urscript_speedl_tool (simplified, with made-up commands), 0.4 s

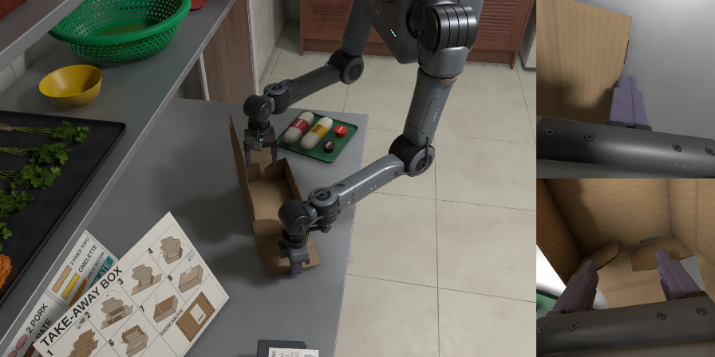R -75 1067 1270, -1 100 0, -99 -1 -14, 74. L 21 1123 867, 0 100 -1, 23 -1 -97, 0. Base. Camera 1155, -3 67 74, 100 5 0

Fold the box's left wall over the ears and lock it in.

right: speedl(in_tool([0.001, 0.001, 0.000, 0.00, 0.00, 0.00]), a=5)
right: rq_move(54)
left: speedl(in_tool([0.000, -0.045, -0.076, 0.00, 0.00, 0.00]), a=5)
left: rq_move(254)
set_base([0.000, 0.000, 0.000])
